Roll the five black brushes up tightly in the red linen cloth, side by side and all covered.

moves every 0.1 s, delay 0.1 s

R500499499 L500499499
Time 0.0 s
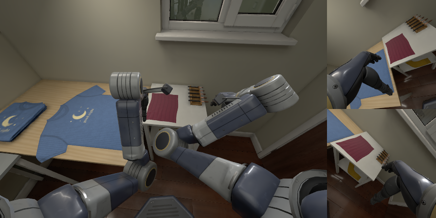C549 R558596329500600500493500600096t515488623i521606624m504606625r487607622l472604602e506592291 L480596336500600500507500400096t515512623i521394624m504394625r487393622l472396602e480612276

B503499500
B510496500
B520493500
B529489500
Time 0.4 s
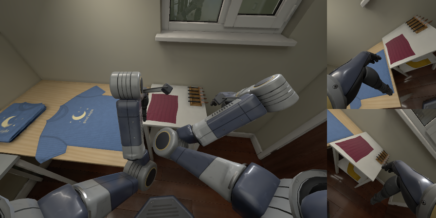C549 R558596330500600500493500600096t515488623i521606624m504606625r487607622l472604602e506592292 L480595337500600500507500400096t515512623i521394624m504394625r487393622l472396602e481612277

R501502503 B537486500
L501501502 B544483500
B549482499
B552481499
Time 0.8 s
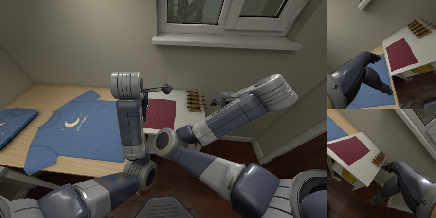C549 R558596329500600500493500600096t515488623i521606624m504606625r487607622l472604602e506592292 L480596337500600500507500400096t515512623i521394624m504394625r487393622l472396602e480612277

B553481500
B551481500
B548482500
B544483500
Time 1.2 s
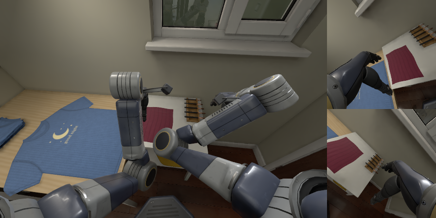C549 R558596329500600500493500600096t515488623i521606624m504606625r487607622l472604602e506592291 L480596336500600499507499400096t515512623i521394624m504394625r487393622l472396602e480612275

B538486499
B530489499
B521492500
B512495500
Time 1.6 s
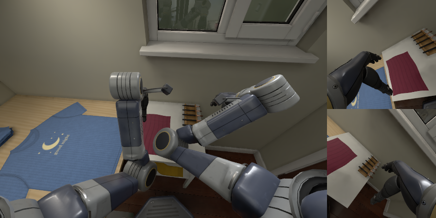C549 R557596328500600499493500600096t515488623i521606624m504606625r487607622l472604602e505592289 L480596335500600499507499400096t515512623i521394624m504394625r487393622l472396602e479612273

hold
hold
hold
hold
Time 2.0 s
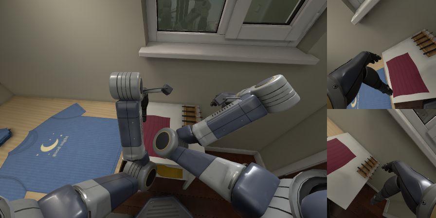C549 R558596328500600500493500600096t515488623i521606624m504606625r487607622l472604602e506592291 L480595335500600500507500400096t515512623i521394624m504394625r487393622l472396602e480612275

R500501502
hold
hold
hold
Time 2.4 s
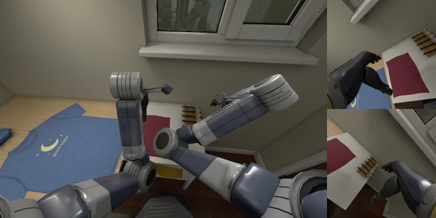C549 R558596329500600500493500600096t515488623i521606624m504606625r487607622l472604602e506592291 L480596336500600499507499400096t515512623i521394624m504394625r487393622l472396602e480612276

hold
hold
R500501499 L500501499
R500507499e500507500 L500507500e500507500
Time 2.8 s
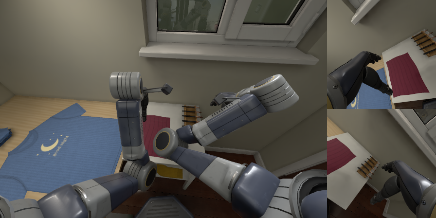C549 R558596329500600500493500600096t515488623i521606624m504606625r487607622l472604602e506592292 L480596336500600500507500400096t515512623i521394624m504394625r487393622l472396602e480612276

R500515499e500516500 L500515499e500515501
R499521499e500522499 L499522499e499522500
R499525499e499525497 L499525499e498524497
R500523499e500523498 L499523499e499523498
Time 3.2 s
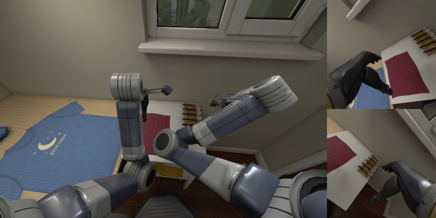C549 R558597329500600500493500600096t515488623i521606624m504606625r487607622l472604602e506593291 L480596336500600500507500400096t515512623i521394624m504394625r487393622l472396602e480612275

R500520499e500520500 L500520498e500520500
R500519499e500520500 L500519498e500520501
R500519499e500520500 L500519499e500520501
R500515499e501517503 L500515499e501517503
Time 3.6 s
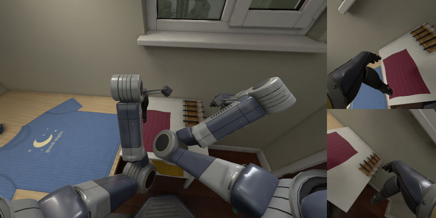C549 R558598329500600500493500600096t515488623i521606624m504606625r487607622l472604602e506592290 L480597336500600500507500400096t515512623i521394624m504394625r487393622l472396602e480612275

R500508499e501511504 L500508499e502510505
hold
hold
hold
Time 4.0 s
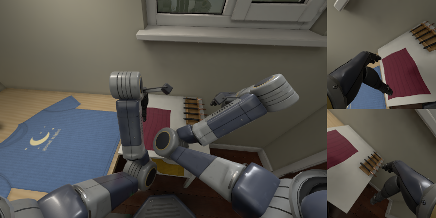C549 R558596329500600500493500600096t515488623i521606624m504606625r487607622l472604602e506592292 L480595336500600500507500400096t515512623i521394624m504394625r487393622l472396602e480612276

hold
hold
R499500499
Ri501500500r500489501l500498501
Ri502500500m501500500r500458494l502476507
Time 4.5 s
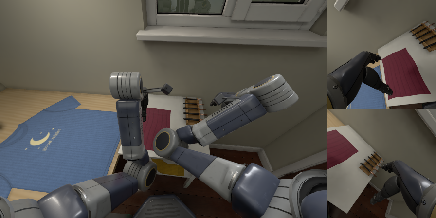C549 R558596329500600500493500600096t515488623i521606624m504606625r487606622l472604602e506592291 L480596336500600500507500400096t515512623i521394624m504394625r487393622l472396602e480612276

Ri502500500m502500500r502437467l506446496
Rm502500500r503450448l507440468
Rl505463455
Rr501497480l501490465
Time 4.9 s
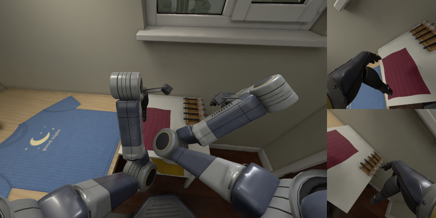C549 R558596329500600500493500600096t515488623i523606624m506606625r490540580l478541586e506593291 L480596336500600500507500400096t515512623i521394624m504394625r487393622l472396602e480612276

Rl500500486
Rr500501495l500501494
R500499499
R502497501501501499500r500500498
